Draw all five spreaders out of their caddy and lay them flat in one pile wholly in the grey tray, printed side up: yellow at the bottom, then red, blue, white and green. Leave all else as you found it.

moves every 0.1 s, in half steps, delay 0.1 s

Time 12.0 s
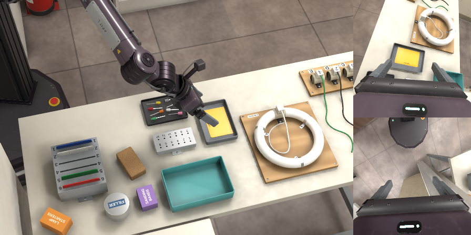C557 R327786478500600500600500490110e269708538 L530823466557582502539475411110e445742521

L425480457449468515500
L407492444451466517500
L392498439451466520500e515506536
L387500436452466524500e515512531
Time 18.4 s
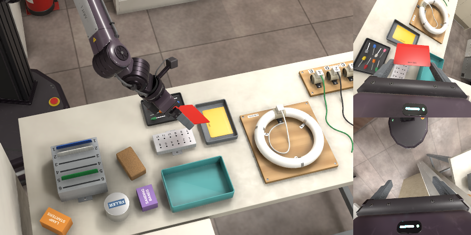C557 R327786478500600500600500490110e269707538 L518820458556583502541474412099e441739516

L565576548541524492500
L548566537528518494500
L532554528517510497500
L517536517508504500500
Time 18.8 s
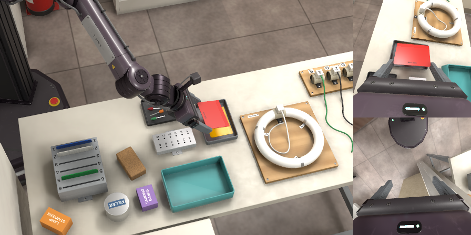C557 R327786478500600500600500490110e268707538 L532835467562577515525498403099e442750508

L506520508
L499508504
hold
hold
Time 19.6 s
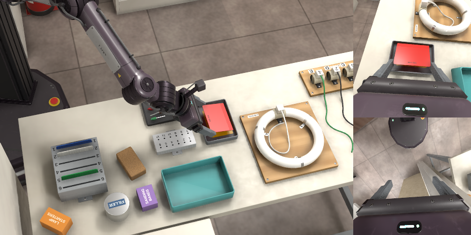C557 R327786478500600500600500490110e269707538 L534843469562577516525501403099e443755507

L500516503499502499510
L497506503499502499507
hold
hold
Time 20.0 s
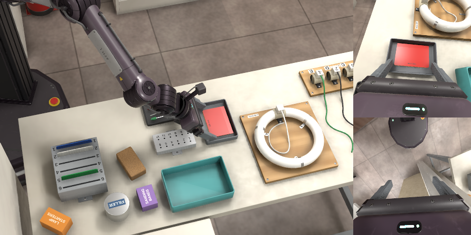C557 R327786478500600500600500490110e269707538 L534845469562577515524500403109e444756507

hold
hold
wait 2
L497488503
L497476503500498500504
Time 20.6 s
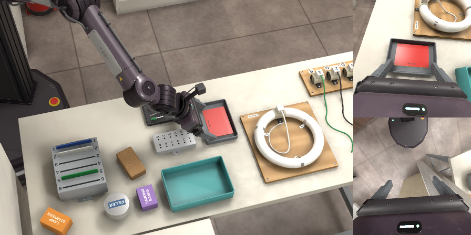C557 R327786478500600500600500490110e269707538 L534844469562577515524500403106e443755507

L496458502499498501500e490482499
L492442500496498502500e490470507
L480430498486494500500e495456526
L467430497476486502500e498448542
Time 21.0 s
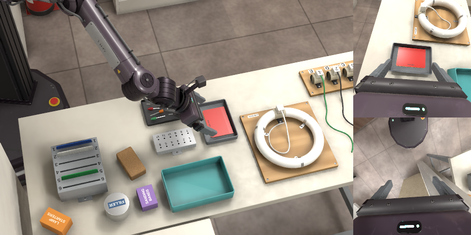C557 R327786478500600500600500490110e269708538 L532833468561578513526495404110e442747510

L450440491465480505500e504450556
L433456486455474510500
L415476482451468511500
L400490477448466514500
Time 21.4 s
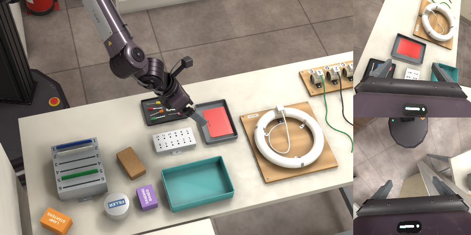C557 R327786478500600500600500490110e269708538 L521824465556583500542472414110e443739522

L390498476448466517500
L385500476450466521500e517504566
L383500475452466524500
L383500475454466525500
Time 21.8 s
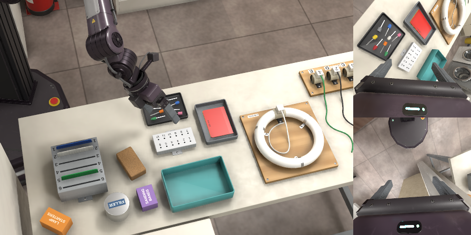C557 R327786478500600500600500490110e269708538 L494824459546586478569450448110e448738543

L382500473455466529500
L383498475456466532500
L382498476458466535500e515526528
L382498476460466536500e515526519
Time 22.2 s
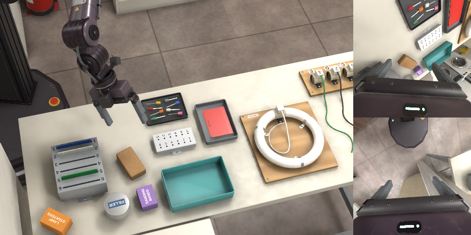C557 R327786478500600500600500490110e269708538 L468824453534585460589457486110e452743552

L388498476463468539500e516532515
L395498477464468540500e516534510
L409498482468472539500
L423502485475478535500
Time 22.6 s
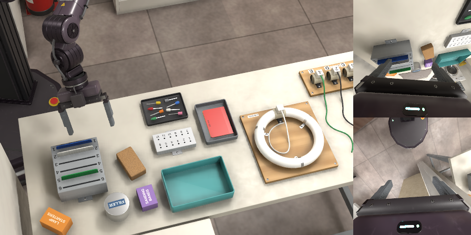C557 R327786478500600500600500490110e269708538 L445823448522580444597485517110e455750555

L442506489482486524500
L460510492489492514500
L477512495496496507500
L490514496
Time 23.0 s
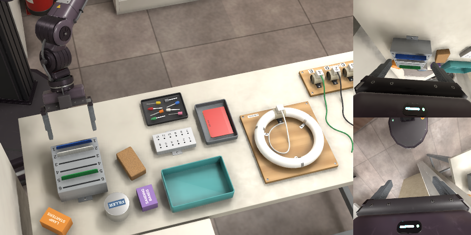C557 R327786478500600500600500490110e269708538 L436825445516577438597500525110e456753554

L498518490
L504522484
L505522483
L504518487
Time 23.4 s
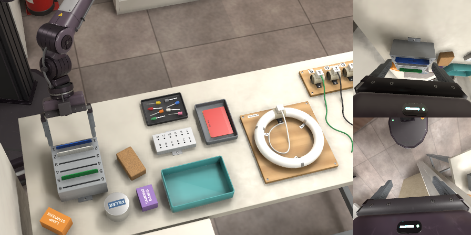C557 R327786478500600500600500490110e269708538 L437830442516577439597500525110e458757551

L500508494
hold
hold
hold
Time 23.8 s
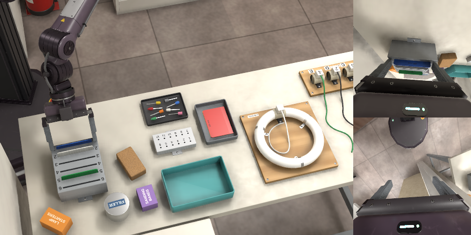C557 R327786478500600500600500490110e269708538 L437832441516577438597500525110e458759548

L499498501500500500482
hold
hold
hold
hold
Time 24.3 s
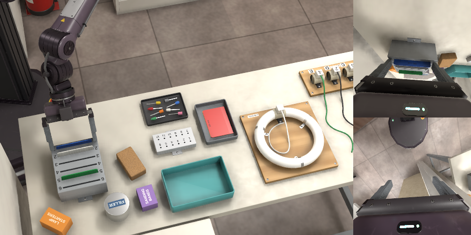C557 R327786478500600500600500490110e269708538 L437832441516577439597500525101e458759548

hold
hold
L497498503500500500491
hold
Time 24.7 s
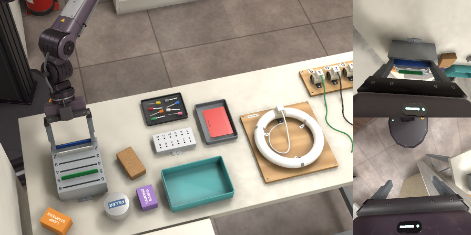C557 R327786478500600500600500490110e269708538 L437832441516577439597500525099e458759548

hold
L500492503
L500484503
L500470503
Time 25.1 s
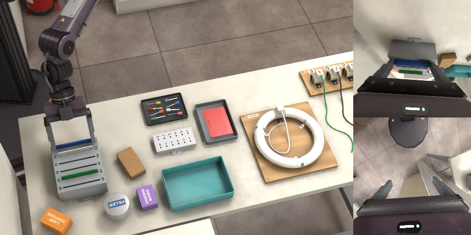C557 R327786478500600500600500490110e269708538 L437831441516577439597500525099e458759549

L497460503
L497450503
L499442501
L501440501
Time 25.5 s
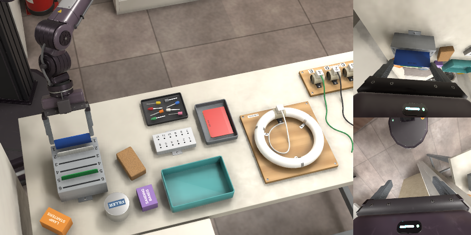C557 R327786478500600500600500490110e269708538 L437822441516577439597500525099e458758550

L503442503500502497500e496490499
L511450505505506491500e496486496
L523460511511510483500
L543474516521518473500
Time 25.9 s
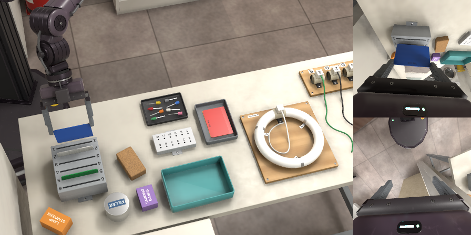C557 R327786478500600500600500490110e269708538 L440810442519579441598492521099e457754550

L561486520527524465500
L578494525532530461500
L594496529536532460500
L606498534540534461500
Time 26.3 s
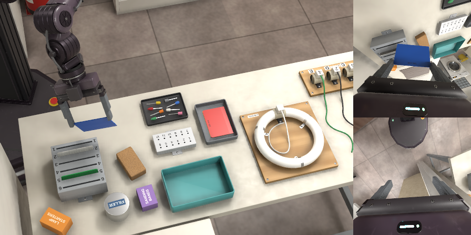C557 R327786478500600500600500490110e269708538 L457808446530584455593464494099e454747549

L613500535542534462500e476456485
L613498535543534466500e474458478
L611498534544536468500e477464469
L613502535546536472500e478470460
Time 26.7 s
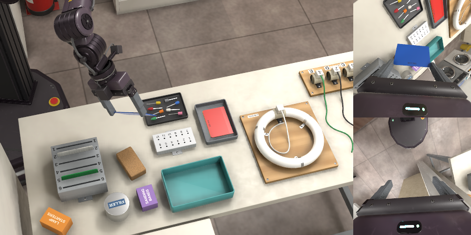C557 R327786478500600500600500490110e269708538 L482809454543587474575450456099e449738545

L613508535547536473500
L613524535550536476500
L611540534550534479500
L608558534552534483500
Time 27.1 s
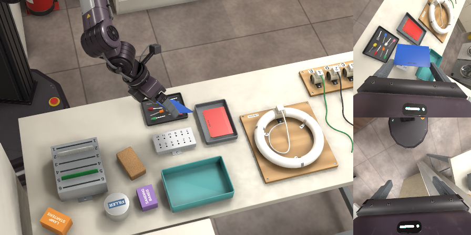C557 R327786478500600500600500490110e269708538 L508814461553584494550463422099e445736532

L601570533552532486500
L587576530546530489500
L570576525541524492500
L553566520530516495500
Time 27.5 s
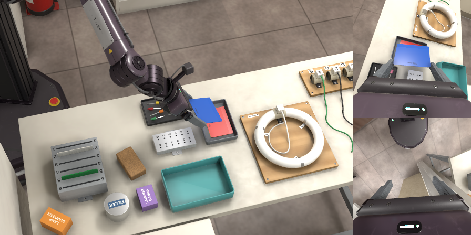C557 R327786478500600500600500490110e269708538 L528830467560579512529493405099e444747515

L536554515517510497500
L517536511507506498500
L506520508
L500508503
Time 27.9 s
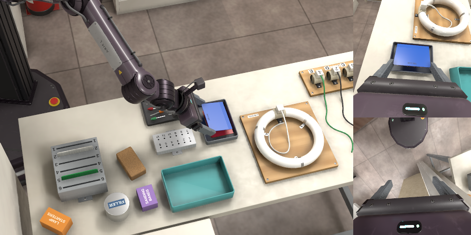C557 R327786478500600500600500490110e268708538 L533839469562577516524500403099e445754510

hold
hold
hold
L503508506
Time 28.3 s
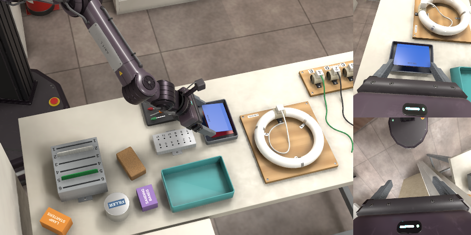C557 R327786478500600500600500490110e269708538 L533840468562577515524500403099e445754510

L507518507
L503520506
L500514503500500500510
L497504503500500500507
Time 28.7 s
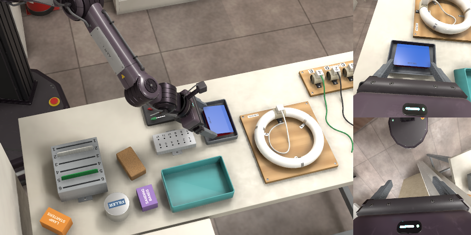C557 R327786478500600500600500490110e269708538 L535844469562577516524500403099e445757509

hold
L497496503
hold
hold
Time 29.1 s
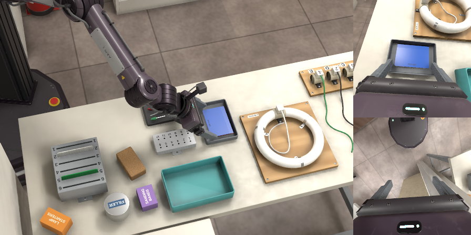C557 R327786478500600500600500490110e269708538 L535845469562577516524500403106e445757508

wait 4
L497496503
hold
L497496503
hold
hold
L497488503
L497474503499500499504
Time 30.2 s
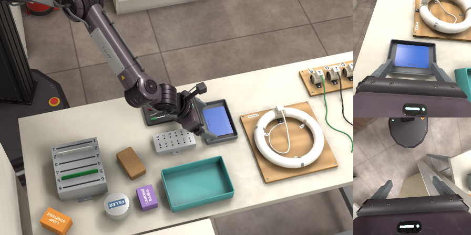C557 R327786478500600500600500490110e269708538 L534844469562577516524500403106e445757509

L494456503497500500500
L490440502494498500500
L480428498487492502500
L467426494477486503500
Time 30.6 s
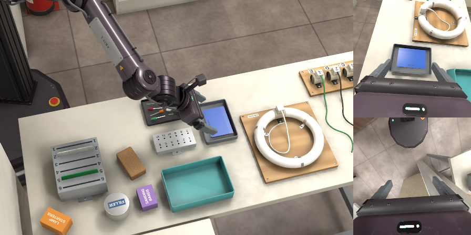C557 R327786478500600500600500490110e269708538 L533834469562578514525497403110e445752512

L449434487465480505500e501452554
L433446483455474507500e507458568
L416466478451470511500e516478573
L402484473448468514500e520494572
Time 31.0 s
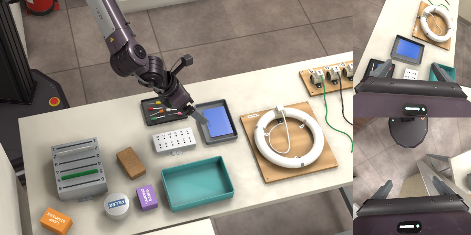C557 R327786478500600500600500490110e269708538 L521821465557582500542471414110e446741525

L392496469450466518500e520506563
L387500467450466521500e521516556
L385500467451466525500
L383500469453466527500
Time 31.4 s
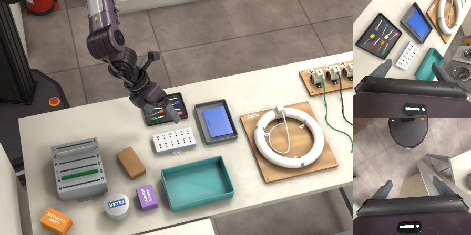C557 R327786478500600500600500490110e269707538 L494820457546586478569450448110e451743544

L385500467455464529500
L385500467458466532500
L385498467458466535500
L385498470460466536500
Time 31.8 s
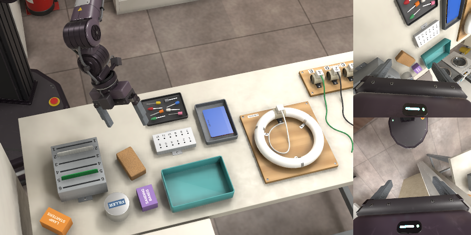C557 R327786478500600500600500490110e269707538 L469820449534585460589457486110e455750550

L389498472463468539500e511530505
L395498471464468540500e510528501
L407502475468472539500
L423508479474478533500
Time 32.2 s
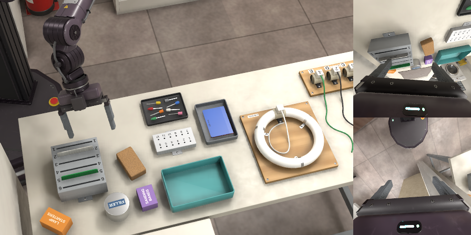C557 R327786478500600500600500490110e269708538 L446820443521580444598486516110e458757551

L444516486482486524500
L462522491490492516500
L479522493496496507500
L491520495
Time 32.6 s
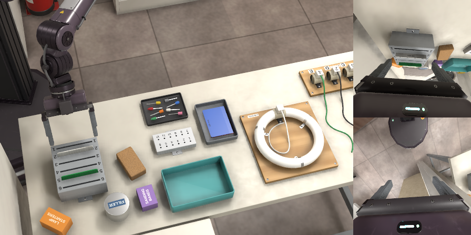C557 R327786478500600500600500490110e269708538 L438825440516577438597500525110e459761549

L498520490
L502522486
L504522484
L503518489
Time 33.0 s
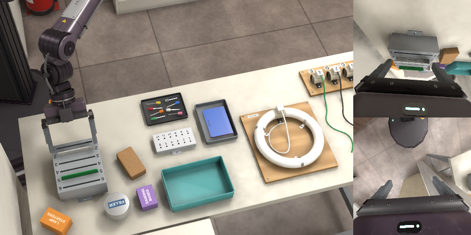C557 R327786478500600500600500490110e269708538 L438829437516577438597500525110e459763546

L501508493
hold
hold
hold
L499498504500500500482
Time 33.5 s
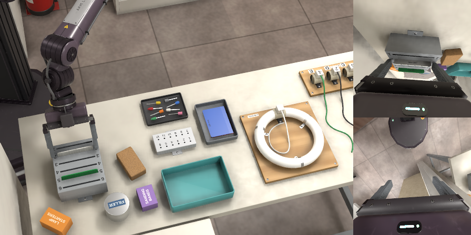C557 R327786478500600500600500490110e269708538 L438831435516577438597500525110e460766544

hold
hold
L499496501
hold
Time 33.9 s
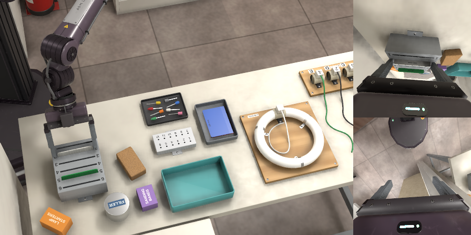C557 R327786478500600500600500490110e269708538 L438832435516577438597500525099e460766545

hold
hold
L499498501500500500491
hold
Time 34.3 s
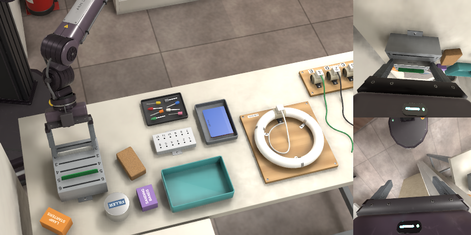C557 R327786478500600500600500490110e269708538 L438831435515577439597500525099e460766544

hold
hold
hold
L500498500
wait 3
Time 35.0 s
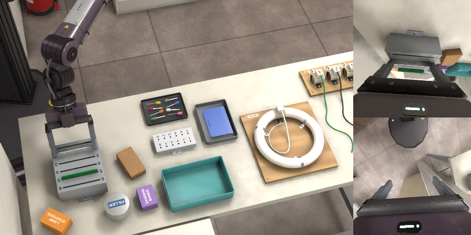C557 R327786478500600500600500490110e269708538 L439831435515578439597500525099e460766544

L499492501
L499486501
L499472501
L499460501
L499450501
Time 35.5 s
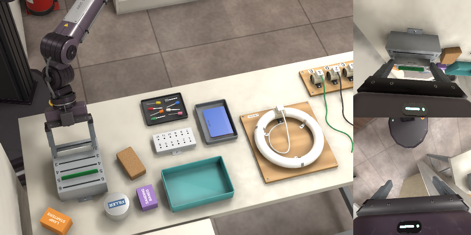C557 R327786478500600500600500490110e269708538 L439827435515577439597500525099e460766545

L497444503
L499440504
L502442504500500497500
L513450507504504490500e500510483
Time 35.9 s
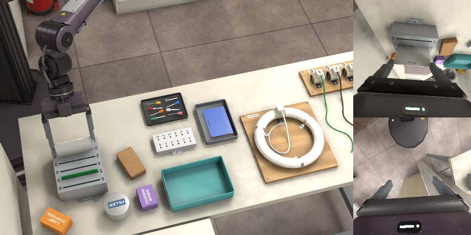C557 R327786478500600500600500490110e269708538 L439815435516577438597500525099e460768543

L527462512511510483500e497488489
L543476519521518473500e487440499
L560484524527526465500e473398511
L574492529532530461500e462390511
